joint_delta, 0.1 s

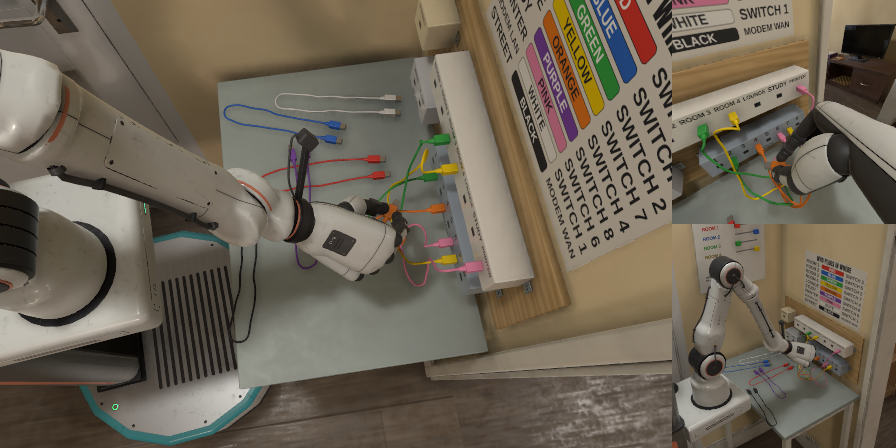R joints 5 12 144 20 -32 58, 597 -25 173, 51 40 -76, 59 -81 -3, 0, tips 20 51 177, 23 80 178, 9 64 89, -15 60 79, -31 60 72. Torso joints 556. Camera 451 -270 920, 7 32 -95, 97 -24 -1

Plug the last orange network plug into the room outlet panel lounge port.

R450490487741493369501t501513496i502487496m500500500r500500500l501500500
